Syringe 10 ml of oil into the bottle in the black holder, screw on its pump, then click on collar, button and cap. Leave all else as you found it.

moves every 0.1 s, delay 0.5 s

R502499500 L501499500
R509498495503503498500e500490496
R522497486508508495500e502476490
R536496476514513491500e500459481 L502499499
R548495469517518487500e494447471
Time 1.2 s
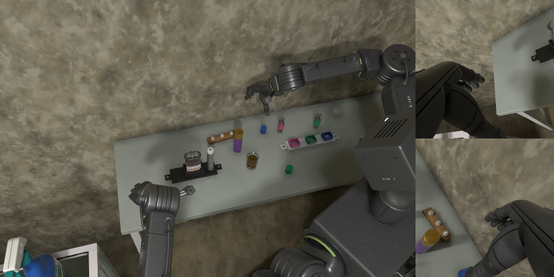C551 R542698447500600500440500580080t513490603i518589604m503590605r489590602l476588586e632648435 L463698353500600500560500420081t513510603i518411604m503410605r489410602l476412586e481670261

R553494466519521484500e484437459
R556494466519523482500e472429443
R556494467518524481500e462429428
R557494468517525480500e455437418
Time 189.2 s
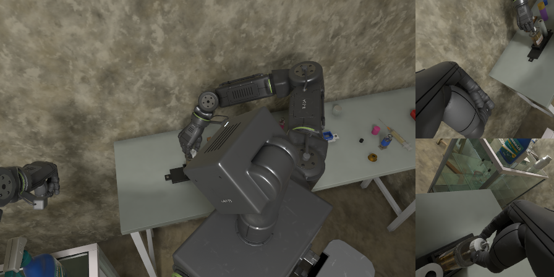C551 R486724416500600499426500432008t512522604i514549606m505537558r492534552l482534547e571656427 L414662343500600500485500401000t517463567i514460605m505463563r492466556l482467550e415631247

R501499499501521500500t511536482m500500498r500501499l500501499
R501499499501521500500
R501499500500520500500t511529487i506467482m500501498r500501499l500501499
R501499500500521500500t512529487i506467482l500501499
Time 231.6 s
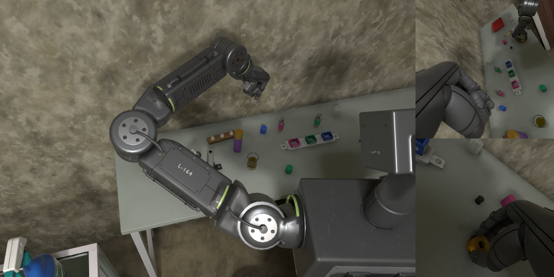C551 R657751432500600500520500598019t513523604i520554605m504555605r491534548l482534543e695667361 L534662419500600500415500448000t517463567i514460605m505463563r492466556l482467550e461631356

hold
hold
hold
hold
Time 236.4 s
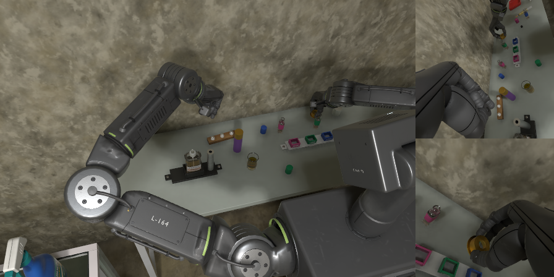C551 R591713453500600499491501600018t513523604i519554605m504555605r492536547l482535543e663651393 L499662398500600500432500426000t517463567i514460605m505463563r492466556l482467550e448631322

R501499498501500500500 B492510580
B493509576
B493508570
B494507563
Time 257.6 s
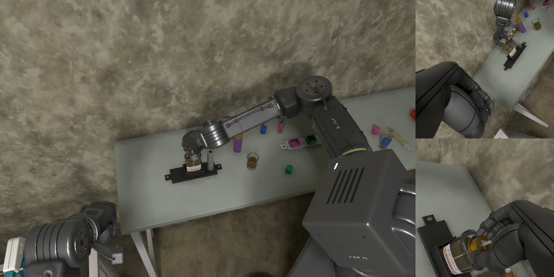C551 R486724416499600501433498574017t512523604i520552604m505554604r492536547l482535543e573658414 L450661319500600501491501400000t517463567i514460605m505463563r492466556l482467550e457631224

hold
hold
hold
hold
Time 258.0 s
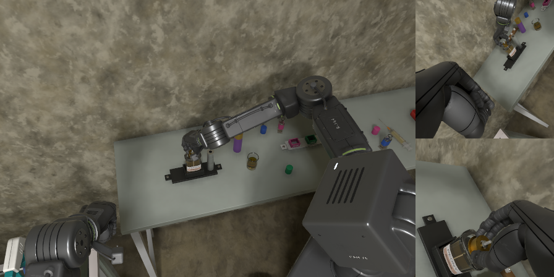C551 R486724416499600501433498574017t512523604i520552604m505554604r492536547l482535543e573658414 L450661319500600501491501400000t517463567i514460605m505463563r492466556l482467550e457631224

hold
hold
hold
hold
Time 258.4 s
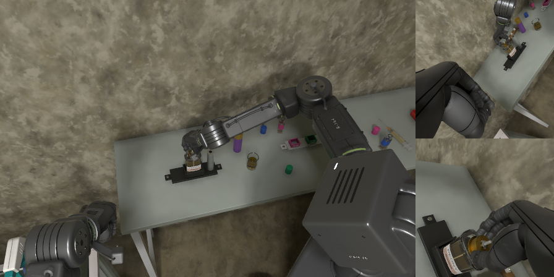C551 R486724416499600501433498574017t512523604i520552604m505554604r492536547l482535543e573658414 L450661319500600501491501400000t517463567i514460605m505463563r492466556l482467550e457631224

hold
hold
hold
hold
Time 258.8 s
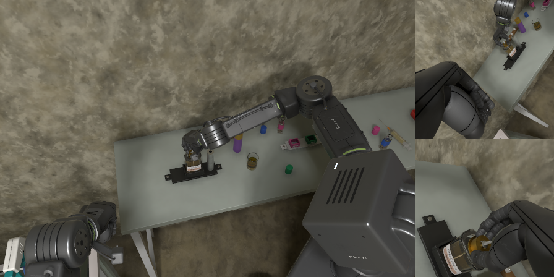C551 R486724416499600501433498574017t512523604i520552604m505554604r492536547l482535543e573658414 L450661319500600501491501400000t517463567i514460605m505463563r492466556l482467550e457631224

hold
hold
hold
hold
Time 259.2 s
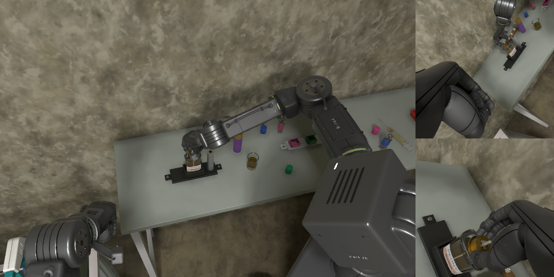C551 R486724416499600501433498574017t512523604i520552604m505554604r492536547l482535543e573658414 L450661319500600501491501400000t517463567i514460605m505463563r492466556l482467550e457631224

hold
hold
hold
hold
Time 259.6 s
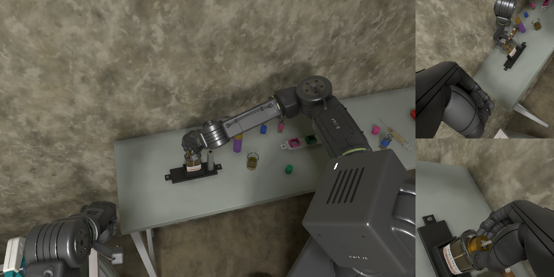C551 R486724416499600501433498574017t512523604i520552604m505554604r492536547l482535543e573658414 L450661319500600501491501400000t517463567i514460605m505463563r492466556l482467550e457631224

hold
hold
hold
hold
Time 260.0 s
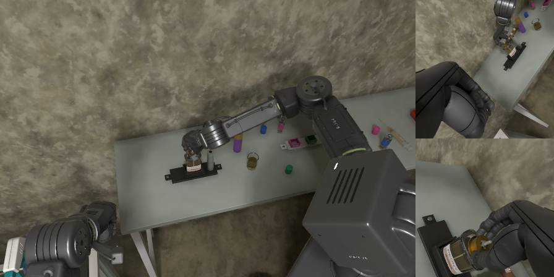C551 R486724416499600501433498574017t512523604i520552604m505554604r492536547l482535543e573658414 L450661319500600501491501400000t517463567i514460605m505463563r492466556l482467550e457631224

hold
hold
hold
hold
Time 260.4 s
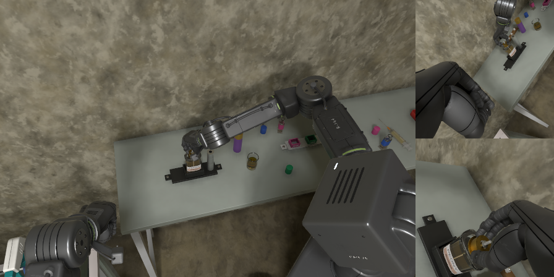C551 R486724416499600501433498574017t512523604i520552604m505554604r492536547l482535543e573658414 L450661319500600501491501400000t517463567i514460605m505463563r492466556l482467550e457631224

hold
hold
hold
hold
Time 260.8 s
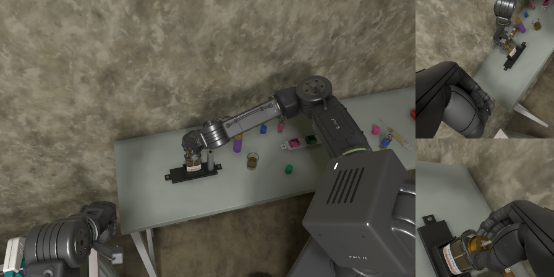C551 R486724416499600501433498574017t512523604i520552604m505554604r492536547l482535543e573658414 L450661319500600501491501400000t517463567i514460605m505463563r492466556l482467550e457631224

hold
hold
hold
hold
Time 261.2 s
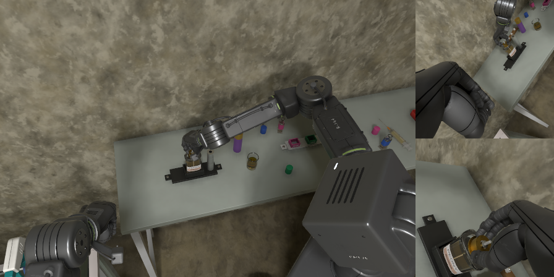C551 R486724416499600501433498574017t512523604i520552604m505554604r492536547l482535543e573658414 L450661319500600501491501400000t517463567i514460605m505463563r492466556l482467550e457631224

R502509500t502520493i499492498m500491497
R502504500t501506498i500498499m500497499
R502503500t500499500i500501500m500501500
Rt500499500
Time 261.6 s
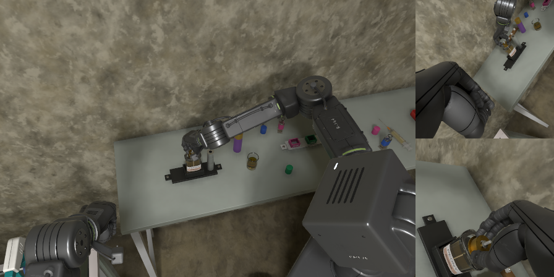C551 R486724416499600501433498574017t512523604i520552604m505554604r492536547l482535543e573658414 L450661319500600501491501400000t517463567i514460605m505463563r492466556l482467550e457631224

Rt500499500i500503501m500503501
R503501499t500499500i500504501m500503501
R502492499t500494500i500508501m500508501r500500501l500500501
R502482500t500491500i500511500m500513501
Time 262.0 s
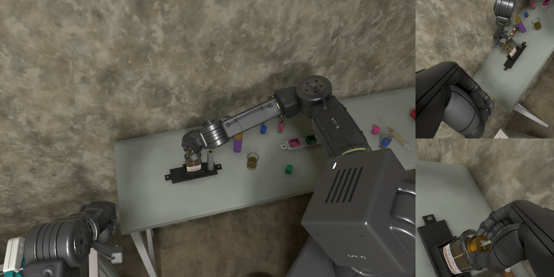C551 R486724416500600501433499574019t512522604i520552604m505554604r492536547l482535543e573658414 L450662319500600500491500400000t517463567i514460605m505463563r492466556l482467550e457631224

R501472500i500509501r500498505l500498504
R501470500t501496500m500505500r500499503l500499503
R501479499r500498504l501498505
R501489499i500501500m500499501r500498503
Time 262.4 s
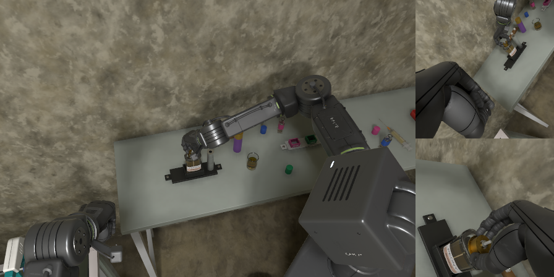C551 R486724416500600501433500574023t512520604i520556604m505556604r492536547l482535543e573657414 L449661319500600500491500400000t517463567i514460605m505463563r492466556l482467550e457631224

R501497499r500499503
hold
Rl500500501
Rr500501501
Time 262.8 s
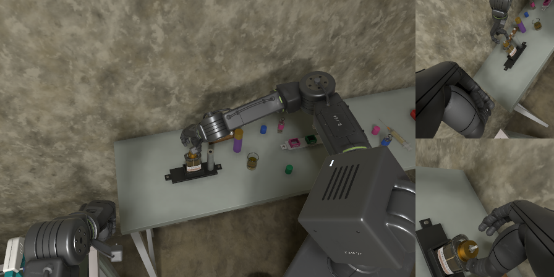C551 R486715416500600500433500574042t512512604i520566606m505568605r492534551l481534546e575655414 L450661320500600500491500400000t517463567i514460605m505463563r492466556l482467550e457631224

hold
hold
Rr500500501
hold
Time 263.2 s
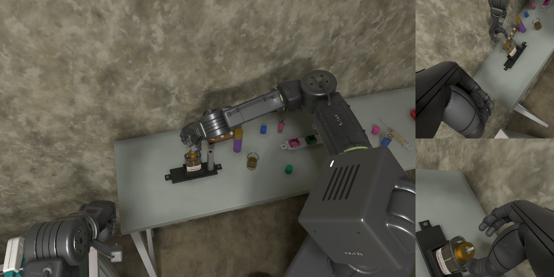C551 R486714416500600500433500574042t513512604i520566605m505567606r492533554l482532549e575654414 L449661320500600500491500400000t517463567i514460605m505463563r492466556l482467550e457631224

B500499497
B500498489
B499496478
B499494466
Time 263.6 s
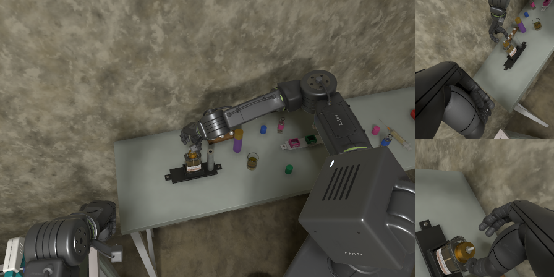C551 R486714416500600500433500574042t513512604i520566605m505567606r492534555l482532550e575654414 L450661319500600500491500400000t517463567i514460605m505463563r492466556l482467550e457631224

B499492456
B499491447
B498489440
B498488432
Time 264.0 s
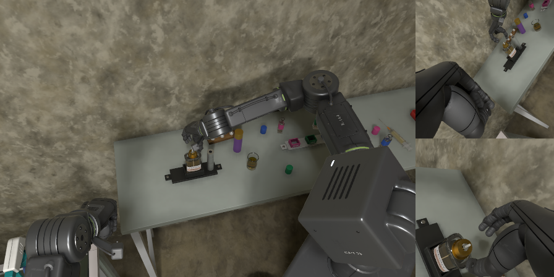C551 R489714418501600500434500575042t513512604i520566605m505567606r492534556l482532550e577654414 L450662322500600501489501401000t517463567i514460605m505463563r492466556l482467550e457631226

B497487426
B497486420
B497485417
B498485415
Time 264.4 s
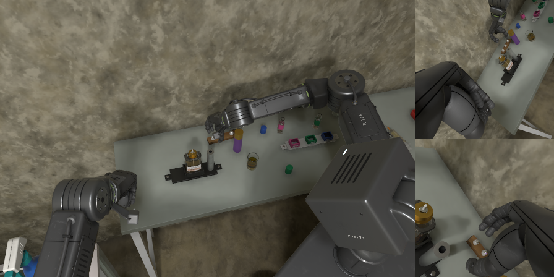C551 R509714429500600500444500583042t513512604i520566605m505567606r492534556l482532550e594654415 L459662340500600500476500403000t517463567i514460605m505463563r492466556l482467550e452631241

B497485415
B497485416
B497485419
B498486423
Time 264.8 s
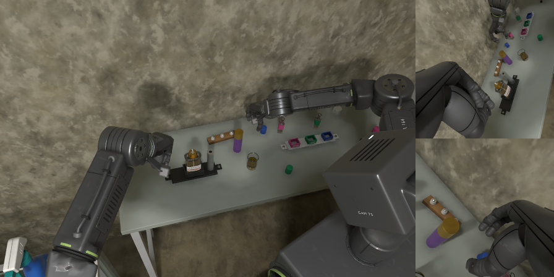C551 R546714442501600500464500593042t513512604i520566605m505567606r492534556l482532550e624654410 L477662365500600500456500410000t517463567i514460605m505463563r492466556l482467550e450631269

B498487428
B498488434
B498489442
B498491450
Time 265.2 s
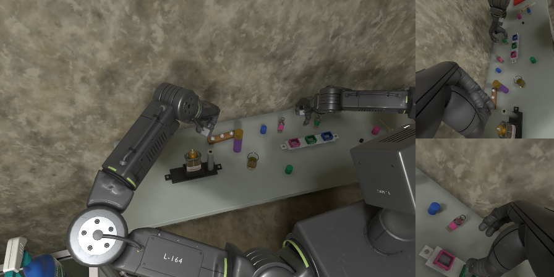C551 R589714447500600500487500599042t513512604i520566605m505567606r492534556l482532550e657654397 L504662389500600500436500423000t517463567i514460605m505463563r492466556l482467550e454631302

B499493460
B499495470
B500497482
B500499492
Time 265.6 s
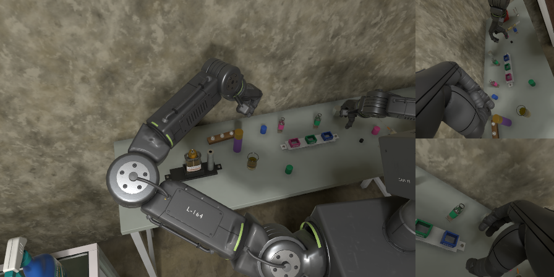C551 R625714443500600500507500600042t513512604i520566605m505567606r492534556l482532550e683654379 L530662403500600500422500438000t517463567i514460605m505463563r492466556l482467550e464631329

hold
hold
hold
hold
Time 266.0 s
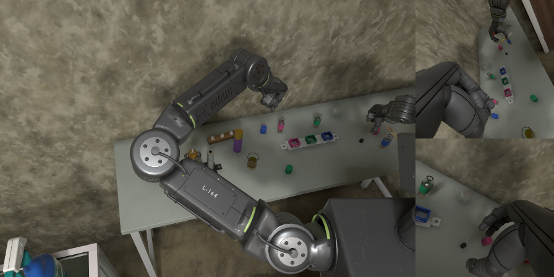C551 R644714438500600500518500598042t513512604i520566605m505567606r492534556l482532550e696654367 L545661408500600500416500446000t517463567i514460605m505463563r492466556l482467550e473631344

hold
hold
hold
hold
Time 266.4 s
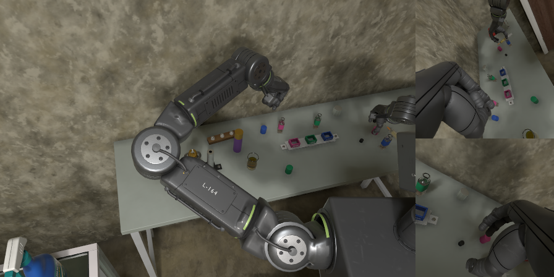C551 R644714438500600500518500598042t513512604i520566605m505567606r492534556l482532550e697654366 L545662409500600500415500447000t517463567i514460605m505463563r492466556l482467550e474631345

hold
hold
hold
hold
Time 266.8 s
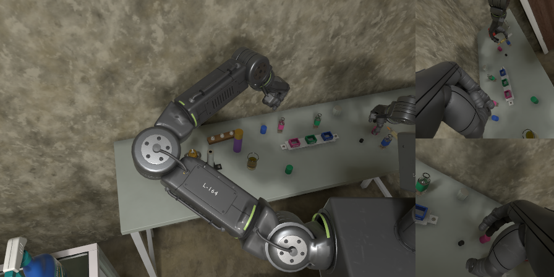C551 R644714438500600500518500598042t513512604i520566605m505567606r492534556l482532550e697654366 L545661409500600500415500447000t517463567i514460605m505463563r492466556l482467550e474631345

hold
hold
R503509504t500503501i500497500m500497500
R507519511t500505501i500495500m500494500
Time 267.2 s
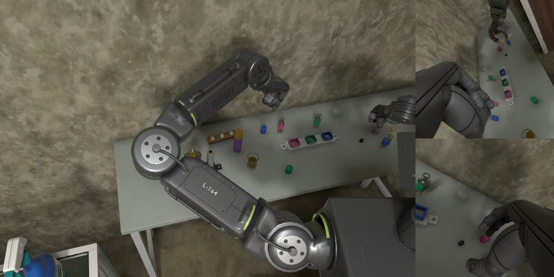C551 R644714438500600500518500598042t513512604i520566605m505567606r492534556l482532550e697654366 L545662409500600500415500447000t517463567i514460605m505463563r492466556l482467550e474631345

R511533519i500495500
R514541523t500505500i500495500m501495500
R515547525t500504499m500497499
R515548524t501514497i499493499m500493498r500500498l500501498e484523512
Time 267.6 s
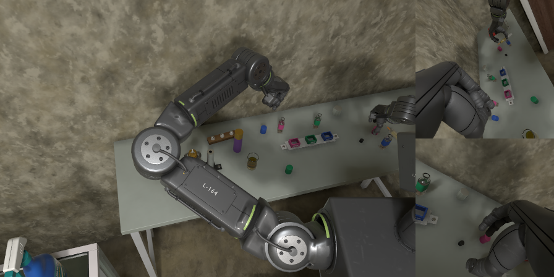C551 R644714438500600500518500598042t513512604i520566605m505567606r492534556l482532550e697654366 L545662409500600500415500447000t517463567i514460605m505463563r492466556l482467550e474631345

R513543521501501500500t500501500i500499500m500499500r500500499l500501500e483521512
R511535516i500501500r500500501e485517510
R506522509m500503501r500500501l500500501
R504510504
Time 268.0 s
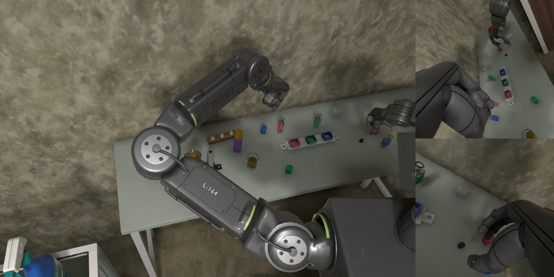C551 R648725444500600499518501598031t513517605i520560605m505561606r492534556l482532550e695658368 L545662409500600500415500447000t517463567i514460605m505463563r492466556l482467550e474631345

hold
hold
hold
hold
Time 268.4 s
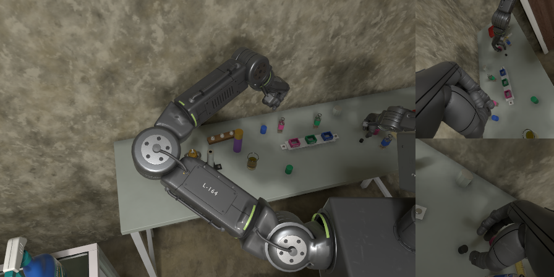C551 R652740452500600499519500598025t513521604i520559605m505558605r492534555l482533550e690665371 L545662409500600500415500447000t517463567i514460605m505463563r492466556l482467550e474631345

hold
hold
hold
hold
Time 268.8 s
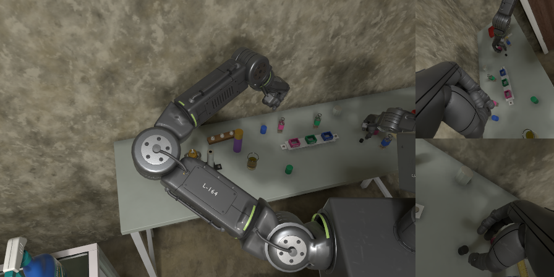C551 R653741452500600500519500598028t513519605i520559605m505560605r492534556l482533550e689667372 L545661409500600500415500447000t517463567i514460605m505463563r492466556l482467550e474631345

hold
hold
hold
hold
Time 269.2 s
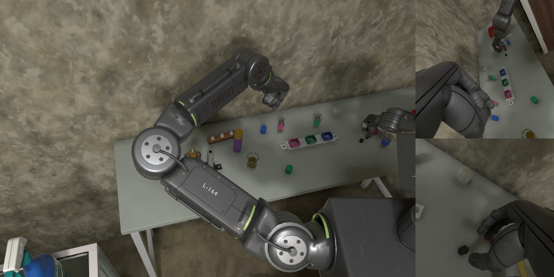C551 R653741452500600500519500598028t513519605i520559605m505560605r492534556l482533550e689667372 L545662409500600500415500447000t517463567i514460605m505463563r492466556l482467550e474631345

hold
hold
hold
hold
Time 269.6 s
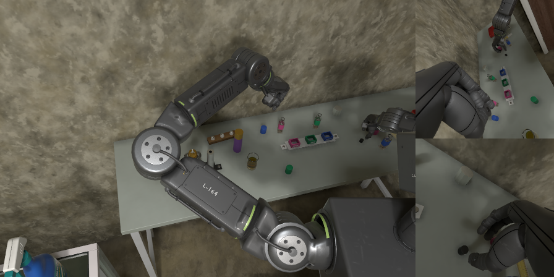C551 R653741452500600500519500598028t513519605i520559605m505560605r492534556l482533550e689667372 L545662409500600500415500447000t517463567i514460605m505463563r492466556l482467550e474631345

hold
hold
hold
hold
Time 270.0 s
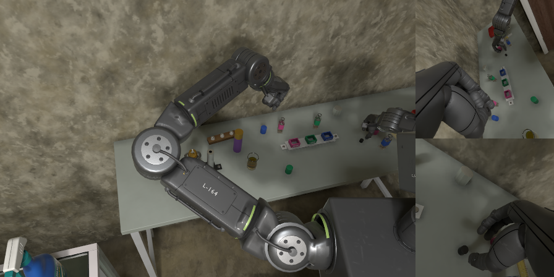C551 R653741452500600500519500598028t513519605i520559605m505560605r492534556l482533550e689667372 L545662409500600500415500447000t517463567i514460605m505463563r492466556l482467550e474631345

hold
hold
hold
hold
